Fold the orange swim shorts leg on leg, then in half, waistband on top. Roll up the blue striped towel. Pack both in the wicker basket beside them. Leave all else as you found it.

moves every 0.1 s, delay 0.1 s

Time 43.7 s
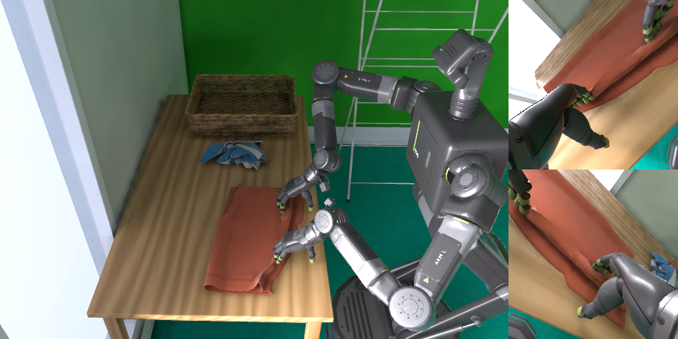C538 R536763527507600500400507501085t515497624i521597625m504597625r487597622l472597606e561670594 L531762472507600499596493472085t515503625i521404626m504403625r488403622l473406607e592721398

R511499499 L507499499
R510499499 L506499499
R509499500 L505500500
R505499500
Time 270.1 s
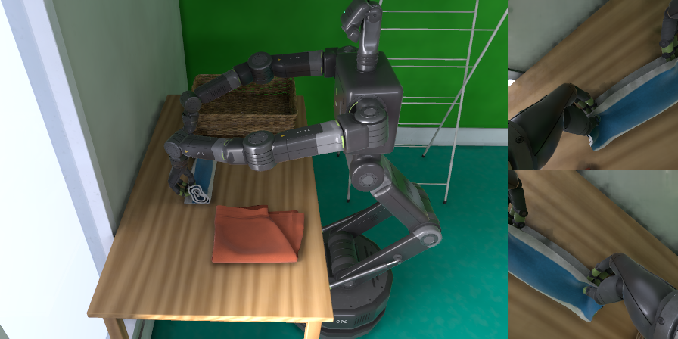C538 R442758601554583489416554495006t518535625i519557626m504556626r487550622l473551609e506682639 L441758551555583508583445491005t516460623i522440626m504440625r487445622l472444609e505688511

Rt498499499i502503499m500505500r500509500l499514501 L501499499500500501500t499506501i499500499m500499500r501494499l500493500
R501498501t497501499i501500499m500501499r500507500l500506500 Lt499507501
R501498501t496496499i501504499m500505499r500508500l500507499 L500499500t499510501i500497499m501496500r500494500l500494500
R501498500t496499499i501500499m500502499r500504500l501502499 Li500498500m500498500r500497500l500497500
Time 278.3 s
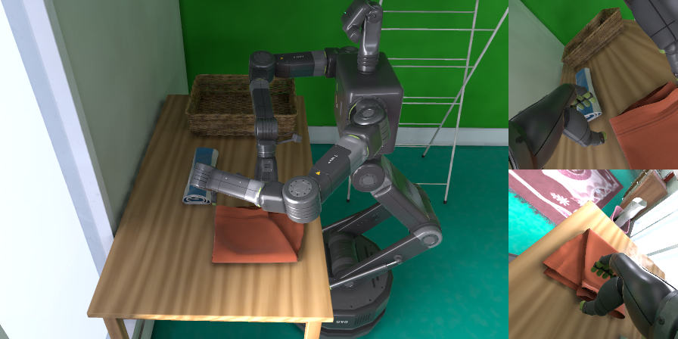C538 R513742526500599517503517402064t515507624i521586625m503587625r487587622l473589609e506671616 L465742524499599514503514401064t515493624i521413625m504413626r487413621l472411609e530688458

B491537495
B490545494
B488551494
B488553493
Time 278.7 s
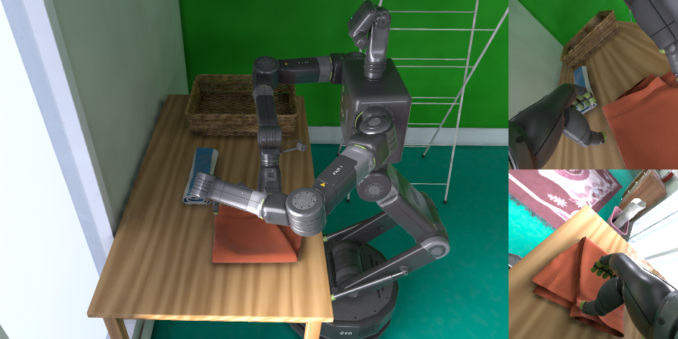C538 R515742511500599517502517401064t515507624i521586625m503587625r487587622l473589609e510671602 L468742510499599513501513401065t515493624i521413625m504413626r487413621l472411609e532688443

B488554492
R500499502 B488552493
B489546494
B490540495
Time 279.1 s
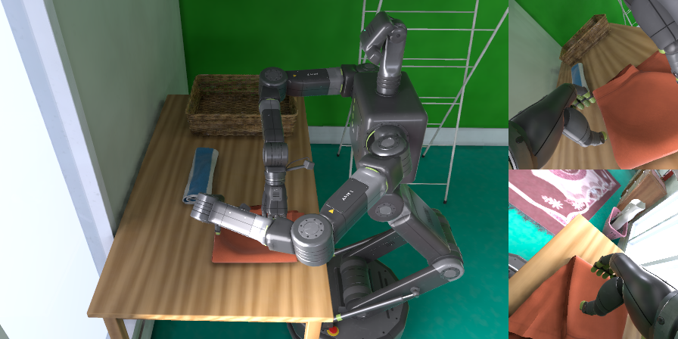C538 R519742489500598517500517402064t515507624i521586625m503587625r487587622l473589609e515671581 L471742489500599514499514401065t515493624i521413625m504413626r487413621l472411609e534688421

B493531496
B495520497
B498509499
hold
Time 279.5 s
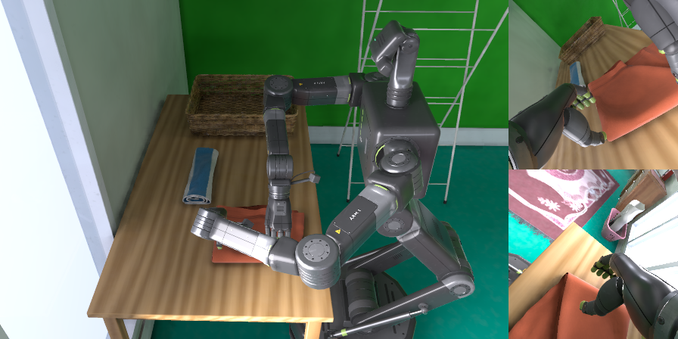C538 R521742475500598517498517402064t515507624i521586625m503587625r487587622l473589609e518671568 L473742476500599514498514401065t515493624i521413625m504413626r487413621l472411609e535688408

hold
hold
hold
hold
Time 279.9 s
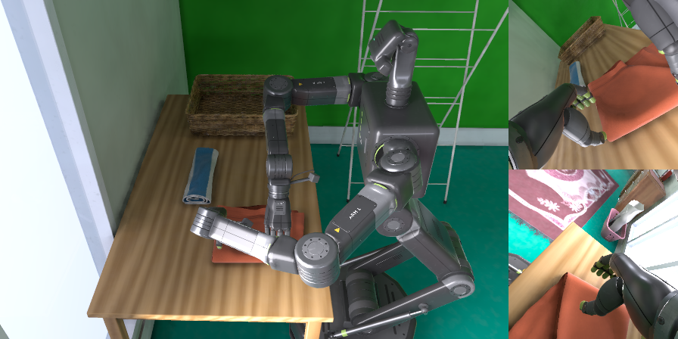C538 R520742476501599517498517401064t515507624i521586625m503587625r487587622l473589609e518671567 L473742477500599513498513401065t515493624i521413625m504413626r487413621l472411609e535688408

hold
hold
hold
hold
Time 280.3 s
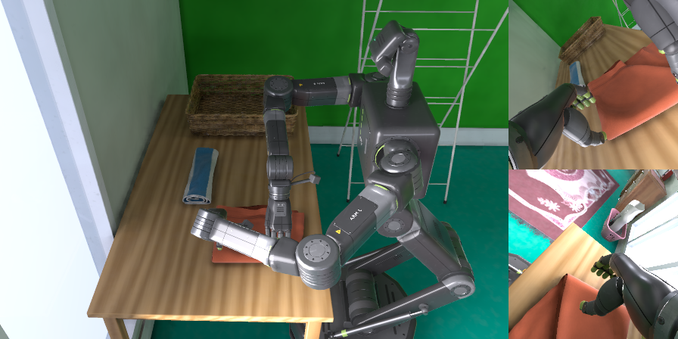C538 R521742475501598517498517402064t515507624i521586625m503587625r487587622l473589609e518671567 L473742476500599514498514401065t515493624i521413625m504413626r487413621l472411609e535688408

hold
R501503500 L501502500
R501507501499500500500t500501500i500499500r500499500l500499500e500513501 L502507500t500499500i500501500r500501500l501501500
R501511501m501499500l499500500e500519503 L502511501499500500500m500501500
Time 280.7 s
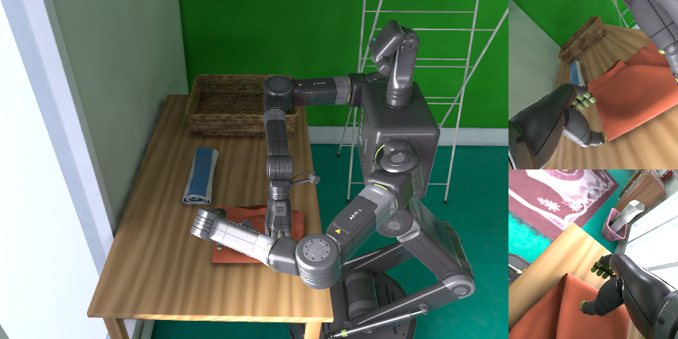C538 R520742475500599517498517401064t515507624i521586625m503587625r487587622l473589609e518671567 L473742476500599514498514401065t515493624i521413625m504413626r487413621l472411609e535688408

R501512501498500500500t500502500i500498500m501498500l500499500e501521503 L502513501t500498500i500502500m500502500r500502500l500501500
R501515501t500505500i500497500r500499500l500499500e502523503 L502514501t500495500i500503500
R501516501498500501500t500502500i500498500r500498500l500498500e503527504 L502516500t500498500m500502500r500502500l500502500
R501518501498500501500t500504500i500497500m500499500l500498500e504531504 L502518500499500500500t500494500i500503500m500502500
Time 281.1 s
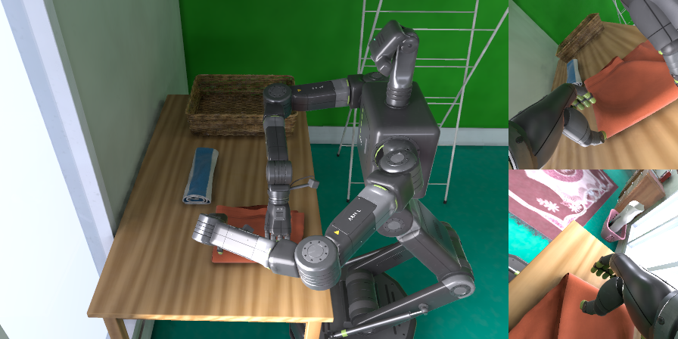C538 R520748475501599515498515401060t515509624i521584625m504585625r487586622l473588609e519680568 L474748476500599513498513401061t515491624i521415625m504415626r487414621l472413609e535690408

R501518501498500500500t500501500i500499500m500498500r500498500l500498500e505531505 L502518499t500499500i500501500m500502500r500502500l500502500
R501518501498500500500t500504500i500497500m500499500e507531504 L502517500499500500500
R500517501498500501500t501500500i500500501m500498500r500498500l500499500e508529504 L503517500499500500500t500501500r500502500l500501500
R501516501498500501500t500499500e508525503 L502515500i500501500m500501500
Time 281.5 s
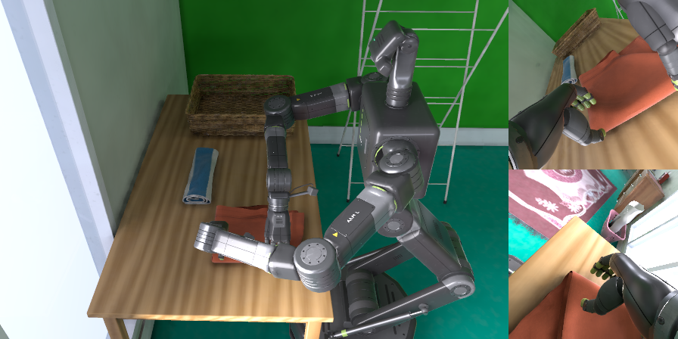C538 R520756475501599513498513401055t515512624i521582625m504583625r487584622l473585609e521692571 L474756476501599512498512401055t515488624i521418625m504417626r487416622l473415609e535694409

R501514501498500500500t500499500i499500500m500498500l500499500e507521502 L502514500499500501500l500501500
R501511501i500499499e506517501 L502511501m500502500
R501509501499500500500e505514501 L502509500499500500500m500501500
R500505501 L501504500
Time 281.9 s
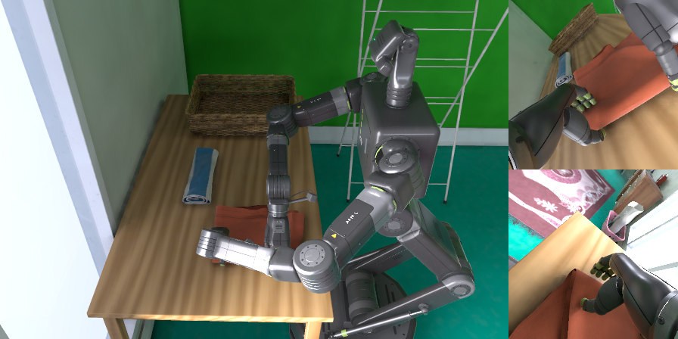C538 R520762475500599510498510401054t515512624i521581625m504582625r487582622l473584609e524702572 L475762476500599511498511401055t515488624i521418625m504418626r487418622l473416609e535696410

hold
hold
hold
R501500501499500500500 L501500501499500500500
R501502501498500500500 L501502501498500500500m501501499
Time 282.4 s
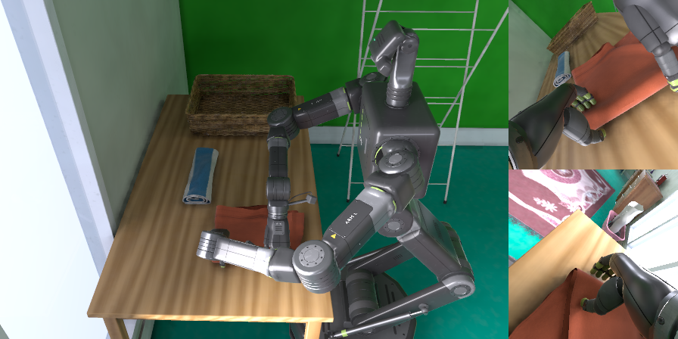C538 R520764475500600510498510400054t515512624i521581625m504582625r487582622l473584609e524703572 L475763475500599510498510401055t515488624i521418625m504418626r487418622l473416609e535697411

R501504501497501501500 L501502502497500500500
R501504501496501501500 L501502502496501500500
R501504502 L501502501496501500500m500501500
hold
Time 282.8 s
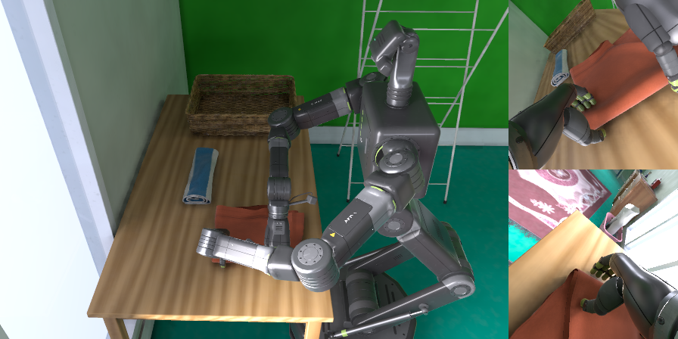C538 R520764475500600506497506400055t515511624i521581625m504582625r487582622l473584609e525705573 L475764476500600507497507400054t515488624i521419625m504419625r487418621l473416609e534696411

R501503502t500502500
L502503500i499500500m500501501
Rt500503500i500499500r500495500l500496500 Lt500499500i500501500m500500501r500504500l500504500
R500502503t501511499i500494500m500497500r500494500l500494500 L501503501500500500500t500492499i500504500m500501500r500506500l500505500
R500502504500500500500t501505500i500496500m500496500r500496500l500497500 L501503502t500498500i500502500m500502500r500502500l500501500
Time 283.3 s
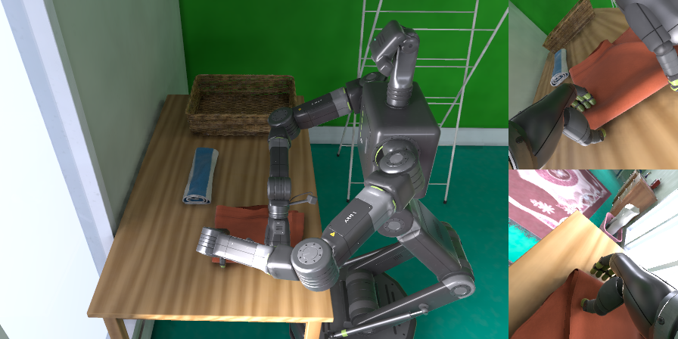C538 R520764475500600506497506400054t514512624i521581625m504582625r487581622l473583609e525705574 L475764476500600506497506400054t515488624i521419625m504419625r487419621l473417609e534696412

Rt501510500i500496500m500498500r500497500l499497500 L501503503500500500500t500495500i500503500r500504500l500503500
R501503503501500500500t500499500i500499500m500499500l499499500 L501502502500500500500t501484498i500510499m500505500r500504500l500504500
Rt500504500i500499500m500499500r500496500l500496500 L501502502t502471493i500516498m500508499
R501502503t501516497i500492499m500495499r500496500l500496500 L501503502500500500500t503470491i499518497m500510499r500504500l500504500
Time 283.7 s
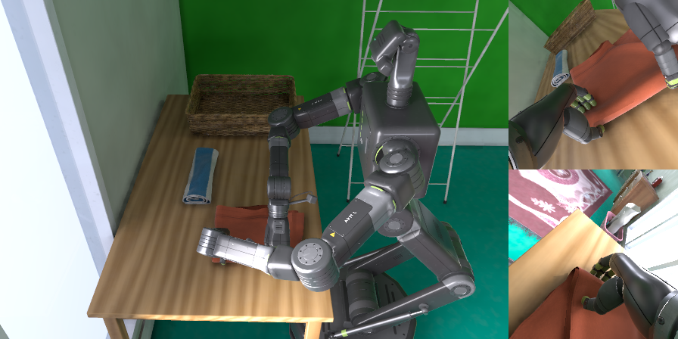C538 R520764476499600508497508400046t515516624i521576625m504578625r487576622l472578609e525705574 L475764477500600508497508400037t516476623i521424625m504423624r487425621l473423609e534697412

R501502504500500499500t502528494i499486498m500492499 L501503502t502479493i499516497m500510499r500506500l500506500
R501502504501500499500t503533491i499484497m500491498r500497500l500497500 L501503502501500500500t500490497i500512497m500509499r500507500l500507500
Rt503527492i499487497m500491499r500495500l500496500 L501503502t500498501i500508499m500506500r500507500l500507500
R501502502501500500500t502518494i500488497m500491499r500493500l500493500 L501503501t499500501r500506500l500505500
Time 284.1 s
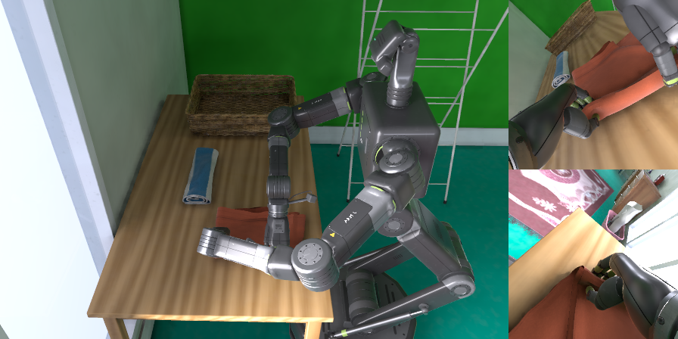C538 R520764477500600509497509400012t516540619i520564623m505570623r487572622l472574609e525704574 L475764478500600510497510401009t517457619i521435624m504432624r487432622l473430609e534697412

R501502503t501508498i500490498r500493500l500493500 L501503502500500499500t499503502i500504500r500505500l500504500
R501502504501500500500t501508497i500489498m500494499r500494500l500493500 L501503502501500499500t499501501i500505499m500504500r500504500l500503500
R501503504t501505499i500491498r500494500l500495500 L501503503t499501501i500504499m500503500
R501504504502500500500i500491498l500496500 Lt500492497i500507498m500505499r500502500l500502500
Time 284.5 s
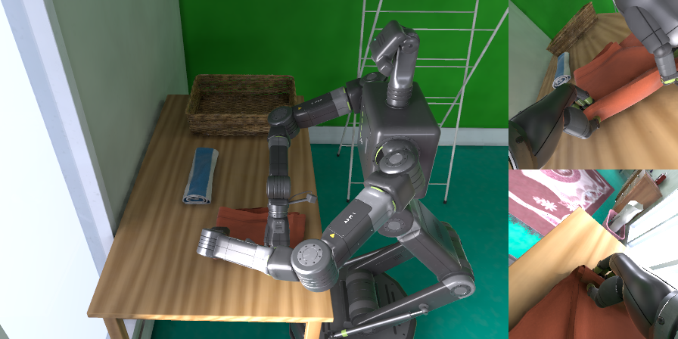C538 R520765478500600510497510401006t516542620i521562624m504564624r487565622l472565609e525704574 L475764478500599511498511401011t516462621i521437624m504434624r487437622l472435609e534698412

R501503505t500504499i500492498r500496499l500497500 L501503502501500500500t501488496i500508498m500505499r500502500l500502500
R501503505502500500500t501513495i500488496m500494499 L501503503t502481492i499512496m501507498
R501504506502500500500t502515494i499487496r500497499 L501502503501500500500t502480492i499513496r500502500
R501503505502500500500t502517493i499486495m500494498l500499500 L501502503m500507498l500501500
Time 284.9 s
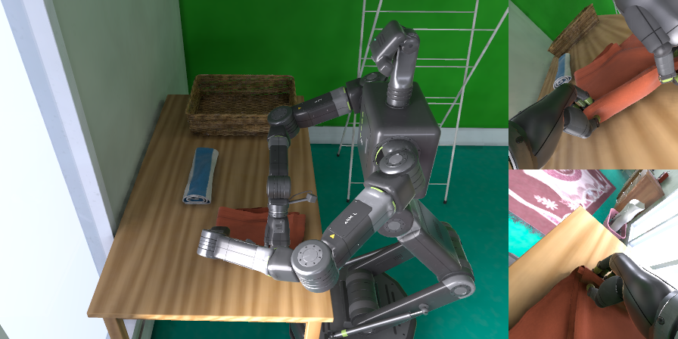C538 R520764478500599511498511401006t516541620i521562624m504563624r487562622l472562610e525704574 L475764479500599513498513401008t517460621i521439624m504436624r487438622l472437609e534698412

R501503505502500500500t502518492i499485495m500493498r501496500l500498500 L500503503501500500500t502481492i500514496r500502500
R500504505t502518492i500484495 L500503503t502480491m500507498r500503500l500502500
R500503504m500493498l500498500 L500502502i499515495m501508498l500502500
Rt502519491i500483494m500492497r500496499l500498500 Lt501479491l500502500
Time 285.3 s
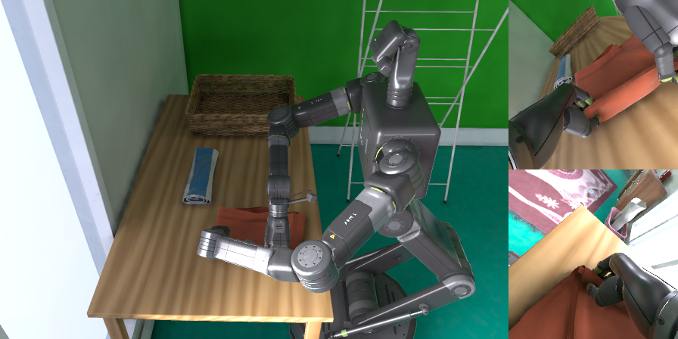C538 R520764479500599513498513401004t516542620i521562625m504562625r488561623l472561610e524703574 L475764480500599514497514401006t517459621i521439625m504438624r487440622l472439609e534699413

Ri499483494r500496499l500497499 Lt501479490i499516494r500503499l500502500
Rt502520491i499483494r500496499 Lt501478490m500508497l500502500
hold
Rm501492497r500496499l500499500
Ri499482493 L501502501
Rt502521490
Ri499482494m500492497 Li500517494
hold
Rl500499500 Li499517494r500502500
Ri500482493m500492497r501496499l500498500 Ll500501500
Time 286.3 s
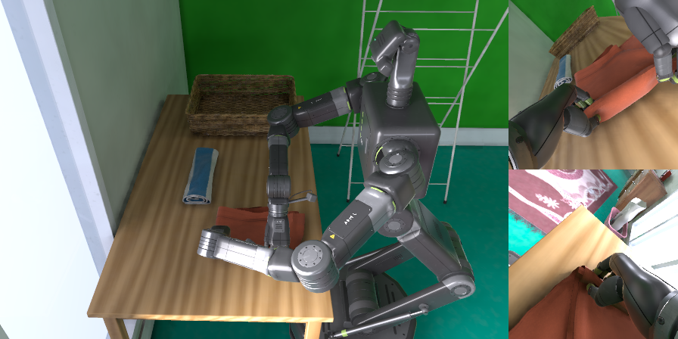C538 R520764479500599513498513401003t516542621i520561625m504560625r487558622l472558609e524703574 L475764480500599514497514401005t518459622i521439625m504440624r487442622l472442609e534699412

Lt501477489
Ri500481493
R501502504t503522490 L500500502
R501496504 L500495502m501508497r501502499
R501490504500501500500m501492497r500496499 L500489502
R501484504499501500500t502523489m501492496l500498500 L500482503i500518494
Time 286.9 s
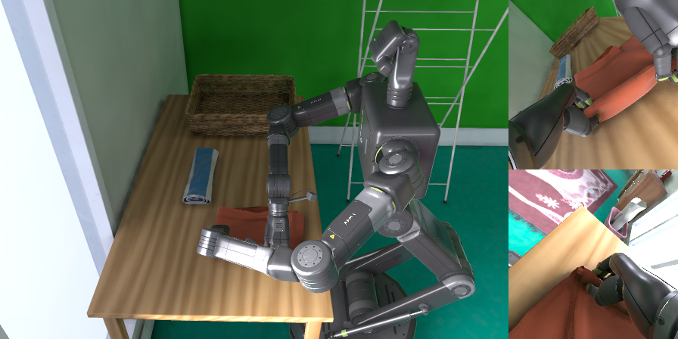C538 R520763480500599513498513401003t516542621i520560625m504559625r487557622l472557609e524703575 L475763480501599514497514401004t518458621i520439625m504440624r487443622l472443609e534698412

R501479505m500492497 L500478504r500502500
R502475505498500500500i499481493 L500475505m500508497l500501500
R502473506497500500500 L500473506t501476489i498518493r500503500
R501472509t503524489r500497500 L500471509501499500500
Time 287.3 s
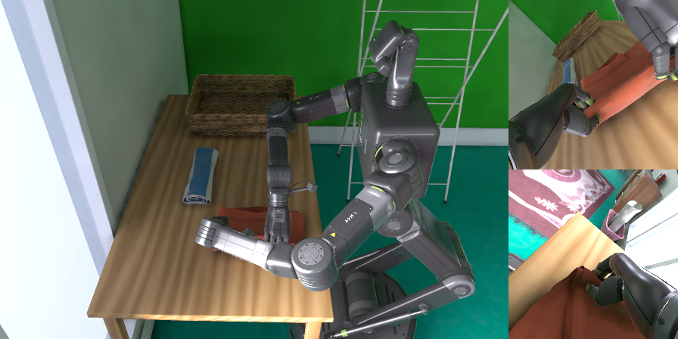C538 R520756481500599512497512401002t516542622i520560625m504558625r487556622l472556610e523699577 L475755481501599514497514401003t518459622i522440625m505441625r487443622l472443609e534695411

R501471511498500500500i501480492m501492496 L500470511r500503499l500501500e497487499
R502470514497500500500l500499500 L500470513502500500500i499519493m500509497e495487501
R502472515497500500500t503525488l500498500 L500472514r500503499l500501500
R502474517497500500500r501497499 L500474516502500500500t501475488l500501500
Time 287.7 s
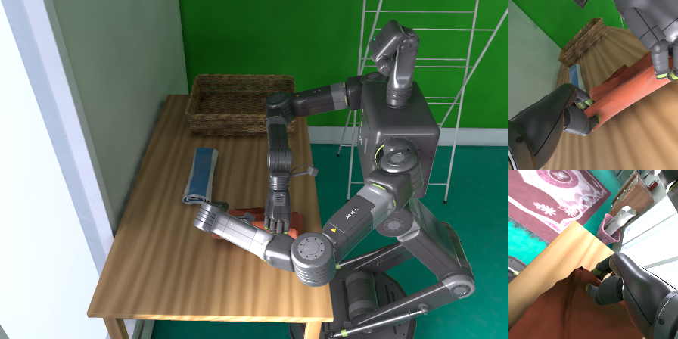C538 R521743486500600507497507400002t517541622i522559626m504558625r487555623l472556610e522695584 L474742486501599516498516401003t518458622i521440626m504441625r487444622l472444609e533690411

R502475517 L500475517502500501500i499520492r500503499l500501500
R502477518498500499500 L500477519502500500500m501509496l500501500
R502480518498500499500e501488520 L500479519502500500500t502474487r501503499
R502483519498500500500e503491520 L500482518l500501500
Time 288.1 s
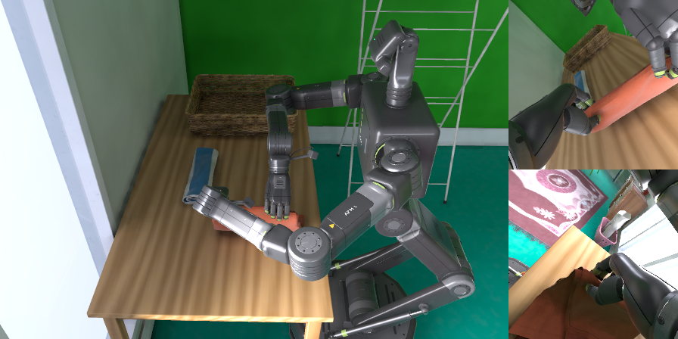C538 R521734492500600504497504400002t517541622i523559626m504558625r487555623l472555610e522691592 L475734492501598518498518402003t518459623i521440626m504442625r487445622l472445609e531687412

R502485517498500500500e504495518 L500485517
R502488515e504496516 L500488515501500500500r500503499
R502492512499500500500 L500491512
R502495506 L500494506501499501500
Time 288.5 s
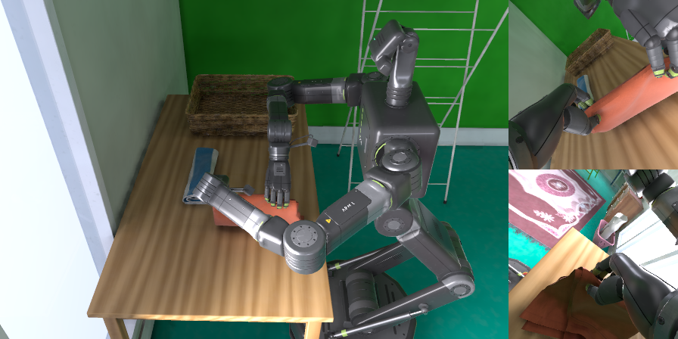C538 R521728499500600501497501400002t517541622i523559626m504558625r487555623l472555610e524688600 L475728499501598519497519402003t518459623i522440626m505442625r487445622l472446609e528685415

hold
hold
hold
L500500501500500500500
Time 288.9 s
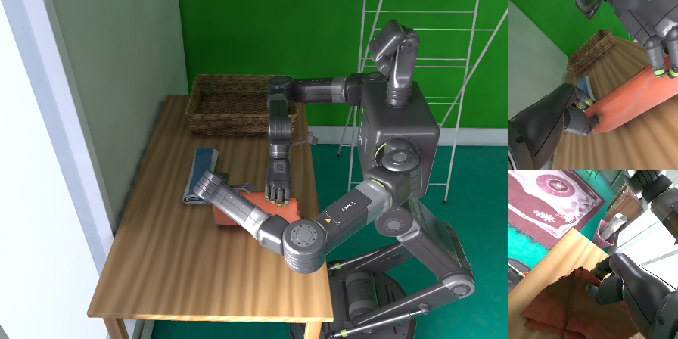C538 R521727500500600501497501400002t517541622i523559626m504558625r487555623l472555610e524687601 L475726500500598520498520402003t518459623i522440626m505442625r487445622l472446609e528685415

hold
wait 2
R501499501 L500498501
R501495505499500500500 L500495505501500500500
R501490511498500500500 L500490511
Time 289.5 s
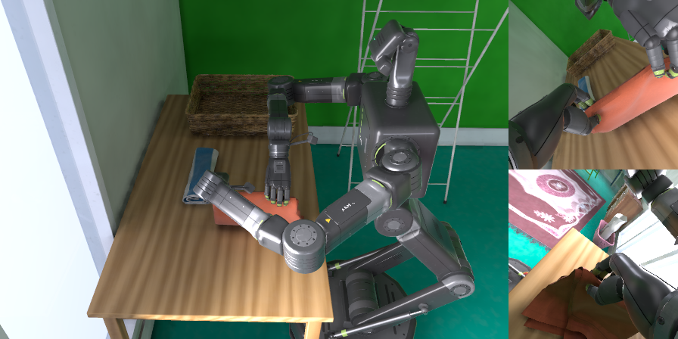C538 R521727500500600501497501400002t517541622i523559626m504558625r487555623l472555610e524687601 L475726500500598520498520402003t518459623i522440626m505442625r487445622l472446609e528685415

R501486515498500500500 L500486516501500500500
R501483518497500501500 L500483518501500500500
R500481520497500501500 L500481520
R500478521497500500500 L500479522502500500500e491490511
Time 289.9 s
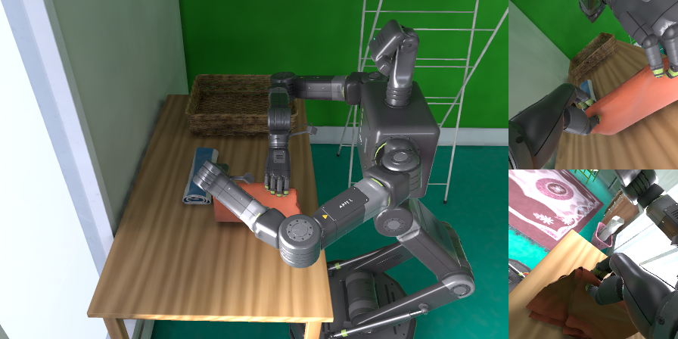C538 R521722506500600498497498400002t517541622i523559626m504558625r487555623l472555610e526686607 L475722506501598522498522402003t518459623i522440626m505442625r487445622l472446609e525684418

R500476523497500500500 L499476523
R500474524497500500500 L499475523502499500500
R499473524497500500500 L500473524
R499472524497500500500 L500472524502500500500
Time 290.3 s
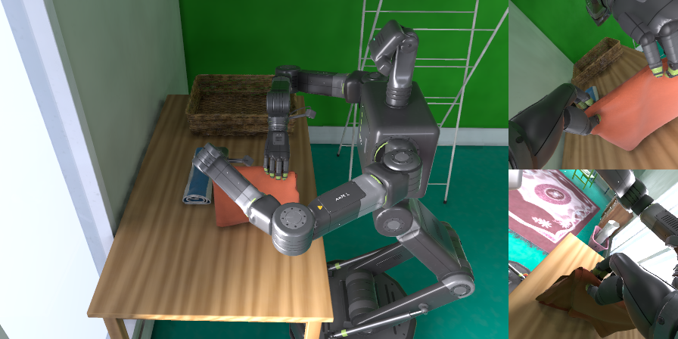C538 R520712516500600493498493400002t517541622i523559626m504558625r487555623l472555610e530683617 L474711516501597524498524403003t518459623i522440626m505442625r487446622l472446609e522680423

R499472523497500500500 L499472523
R498472522498500500500 L498473522502500500500
R498474520498500500500 L498473520
R498475518498500500500e509489513 L498475518e494485515
